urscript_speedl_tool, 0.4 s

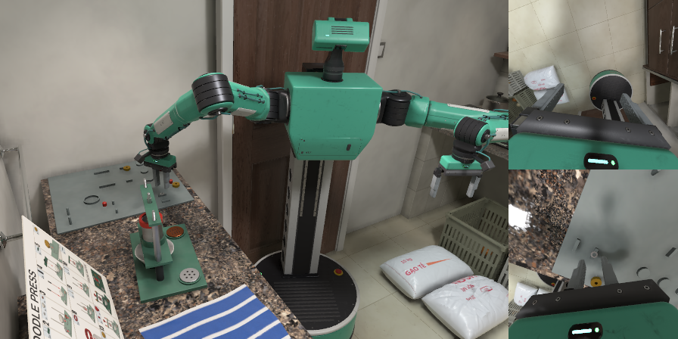R -318 751 1258, 0 100 1, -92 -1 40, 30. L 640 626 1045, 0 100 0, -100 0 -7, 110. Base. Camera 814, 2 47 88, 100 -3 0

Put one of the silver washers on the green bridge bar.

speedl(in_tool([-0.002, 0.003, 0.019, 0.01, 0.01, 0.65]), a=5) # right
rq_move(185) # right
speedl(in_tool([0.000, 0.000, 0.000, 0.00, 0.00, 0.00]), a=5) # left
rq_move(0) # left
set_base([0.000, 0.000, 0.000])
